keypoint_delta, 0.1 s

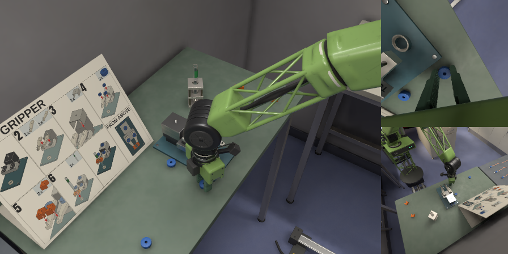R 26 840 566, 0 100 0, 53 0 -85, 24. Base. Camera 844, -1 73 68, 100 1 0

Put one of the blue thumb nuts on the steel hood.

R500488500512500479488500521 B500500500
